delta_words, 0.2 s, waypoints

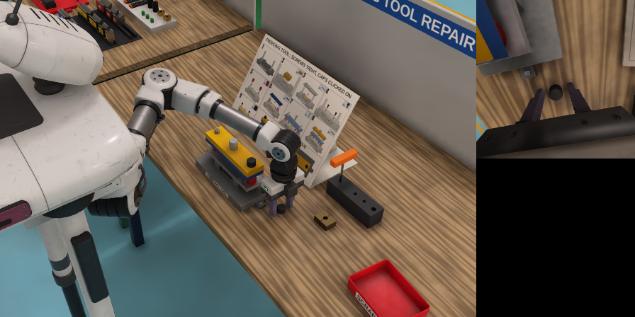R 111 1127 1075, 0 100 0, 82 0 57, 46. Base. Camera 1140, 0 66 75, 100 1 0

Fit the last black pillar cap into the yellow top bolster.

R right 0 ccw 1 close 40 B500500500
